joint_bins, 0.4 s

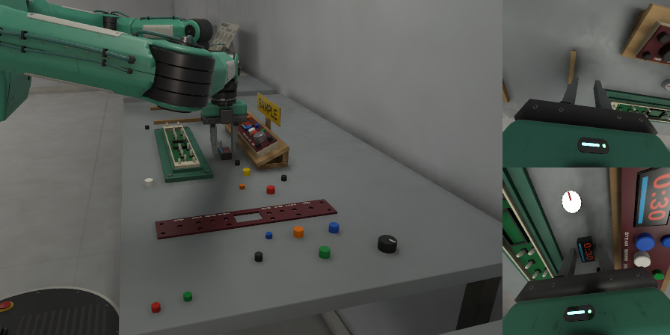R joints 78 20 -91 90 -102 85 -18, 590 -30 824, 0 0 -100, 100 -3 0, 40. L joints 75 53 -77 101 81 -92 47, 588 300 887, 0 -1 -100, 0 -100 1, 31. Torso joints 593. Base. Camera 374 -1029 1179, 26 89 -37, 96 -28 0

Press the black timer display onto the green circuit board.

128 129 129 128 128 127 127 82 128 128 128 128 128 128 128 72 128 128 128 128
